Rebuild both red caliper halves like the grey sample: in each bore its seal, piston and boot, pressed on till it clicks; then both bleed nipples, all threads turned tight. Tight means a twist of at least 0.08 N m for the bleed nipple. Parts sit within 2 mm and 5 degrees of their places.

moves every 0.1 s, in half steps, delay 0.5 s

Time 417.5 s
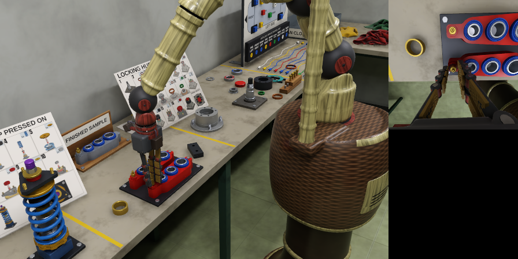C529 R459679496499600500552501585022e527529512

hold
hold
hold
R503496501501500502494
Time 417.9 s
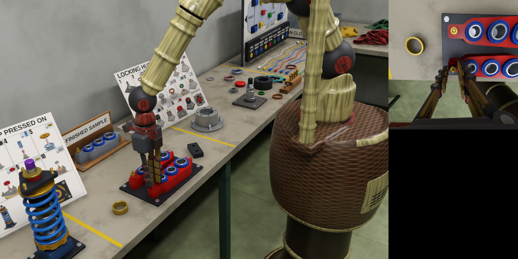C529 R459679497499600500552501585017e527529512

R503496501501508502500
R503496501500546500500
R503496501500586500500
R503496501500604500500
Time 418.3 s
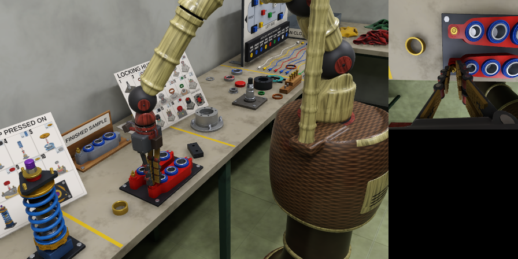C529 R459679496499600500552501585013e527529512

R503496501498606501500
R503496501498608501500
R503496501500608500500
R504496500500608500500
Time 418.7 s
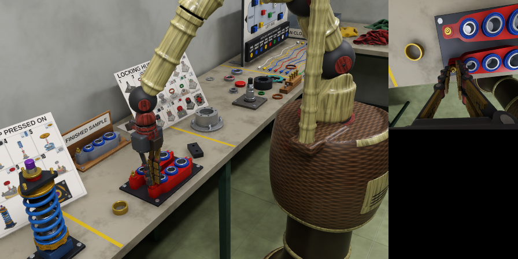C529 R459679496499600500577501563012e527529512

R504496500498608501500
R504496500498608501500
R504496500500608500500
R504496500499608498500
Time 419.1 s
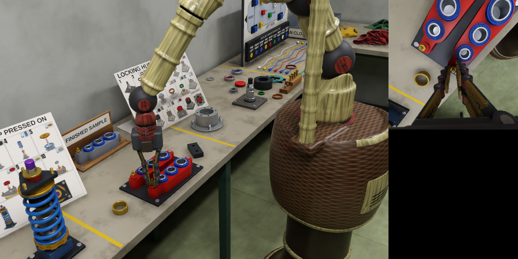C529 R459679496499600500599501488012e527529512

R504496500497608499500
R504496500498608501500
R503496498500608500500
R503496498499608498500
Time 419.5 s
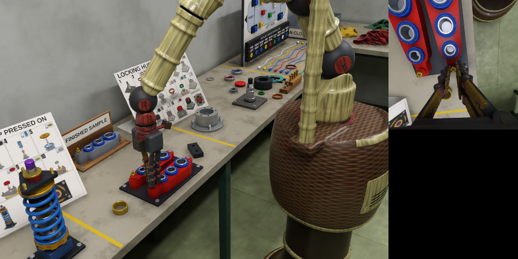C529 R458679496498600500559501419012e527529512

R503496498498608501500
R503496498498608501500
R503496498498608501500
R503496498498608501500
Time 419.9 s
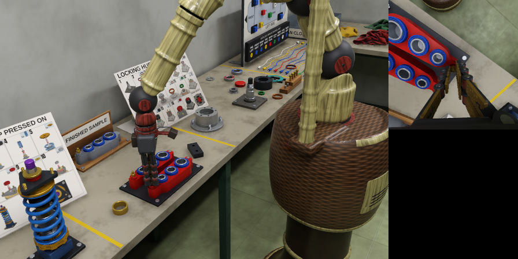C529 R458679496498600500482500402012e527529512

R503496498498608501500
R503496498498608501500
R502496499498608501500
R502496499498608501500
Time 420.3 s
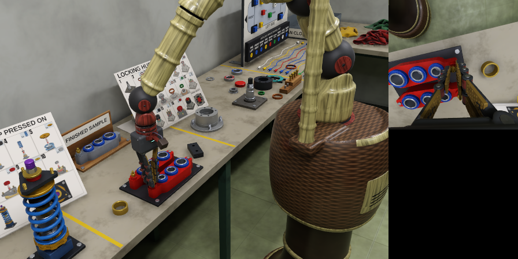C529 R459679497499600501416499446012e527529512

R502494499498610501500
R502494499498610501500
R502494499498602501500
R500496500500564500500
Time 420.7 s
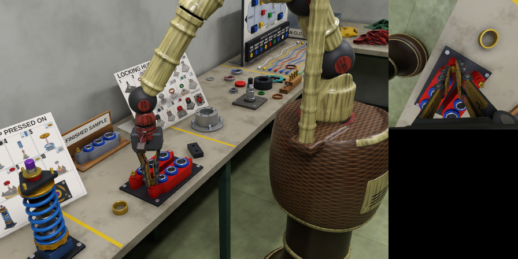C529 R459679497499600501403499524012e527529512

Re488500496
R503496501501504502500
hold
hold
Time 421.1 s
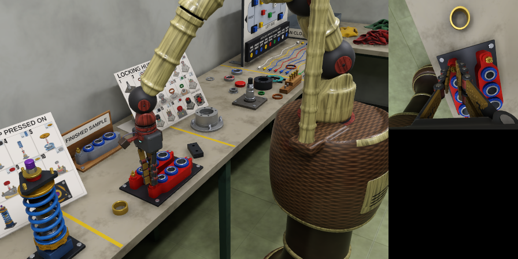C529 R459679496499600500449500586012e527529512

R501496502500500500514
hold
hold
hold
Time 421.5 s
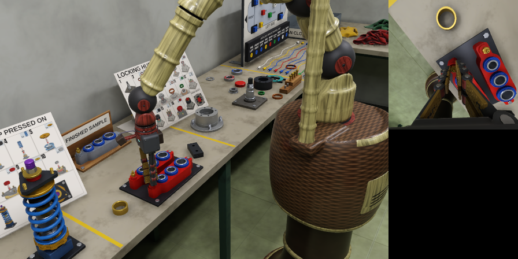C529 R459679496499600500458500591012e526529512

hold
R503496501
hold
hold
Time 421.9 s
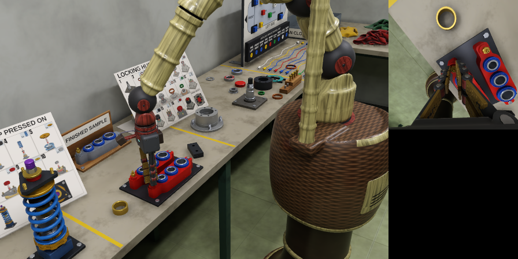C529 R459679496499600500458500591012e526529512

R503494498
R503484501
R503472501
R503458501
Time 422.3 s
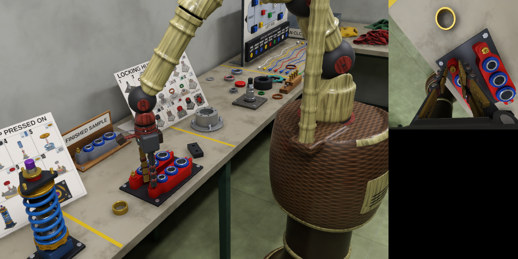C529 R458679497499600500458500591026e526529512

R503446498501500502534
R502424499
R502404499
R503398501
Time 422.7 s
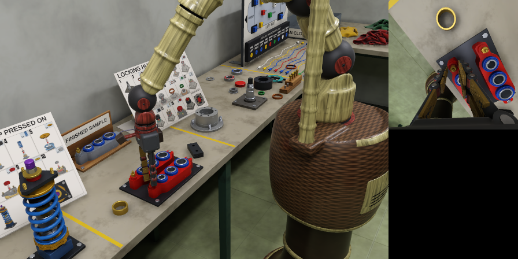C529 R458676497499600500458500591026e528527512

R503406501
R503424501
R502446499
R502472499
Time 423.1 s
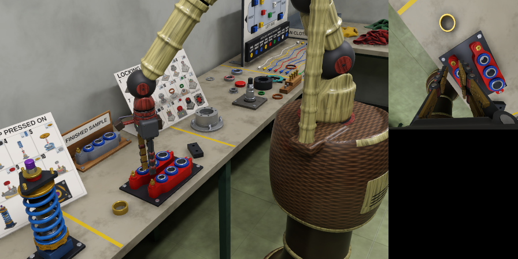C529 R458661496498600500458499591026e535519513

hold
hold
R503496501
hold
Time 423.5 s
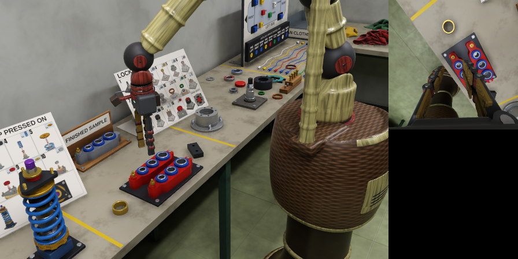C529 R459645496498600500458499591054e542511515

hold
hold
hold
hold
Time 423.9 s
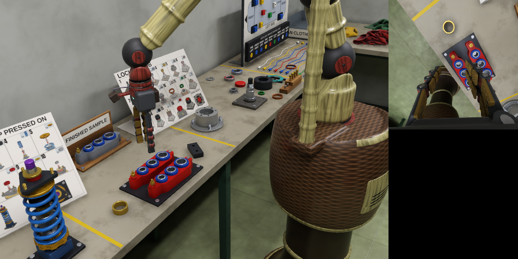C529 R458644496498600500458499591060e542511515

hold
hold
hold
hold
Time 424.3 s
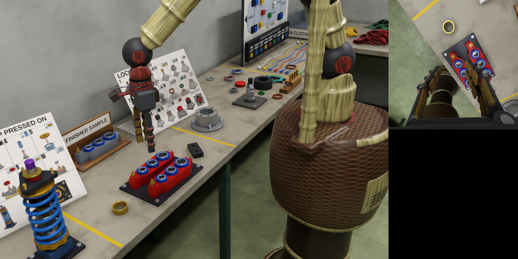C529 R459644496498600500458499591060e542511515

hold
hold
hold
hold
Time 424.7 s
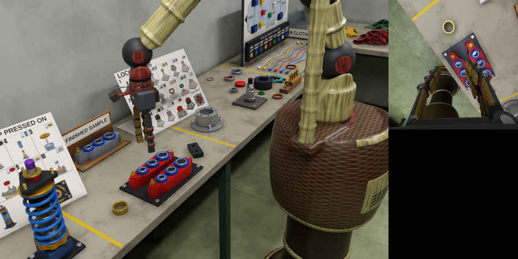C529 R459644496498600500458499591060e542511515

done
